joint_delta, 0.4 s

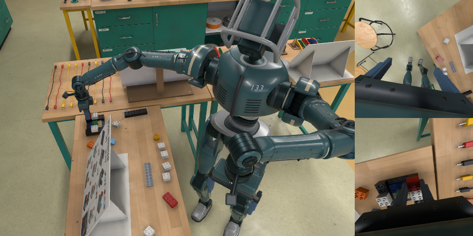R joints 58 80 -87 42 -71 67 3, 308 -730 49, 0 0 -100, -70 -71 -1, 31. L joints 116 27 -101 73 -68 98 -135, 530 160 371, 0 0 -100, 0 -100 0, 110. Torso joints 490. Base. Camera 935 243 1044, -61 -39 -69, -55 84 1

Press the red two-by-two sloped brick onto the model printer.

R496501500501503497498469 B500500500
